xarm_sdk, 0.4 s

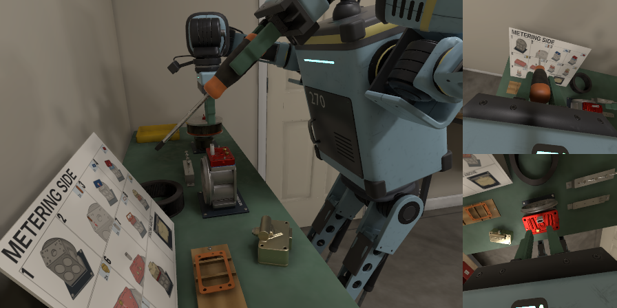R 442 19 1097, 0 0 -100, 0 -100 0, 28. L 442 363 1253, 73 0 -68, 0 -100 0, 29. Base. Camera 535 779 1276, -18 -92 -35, -98 20 -3
right.set_servo_cartesian([442.3, 19.3, 1096.7, -179.9, 0.1, 0.2])
right.set_gripper_position(215)
left.set_servo_cartesian([442.3, 363.5, 1252.9, 179.9, -47.3, 0.4])
left.set_gripper_position(223)
base.move(0.0, 0.0, 0.0)

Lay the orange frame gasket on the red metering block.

right.set_servo_cartesian([442.6, 18.8, 1097.0, -179.8, 0.1, 0.2])
left.set_servo_cartesian([442.5, 363.4, 1252.9, 179.9, -47.3, 0.4])
left.set_gripper_position(86)
base.move(3.3, -0.9, 1.2)
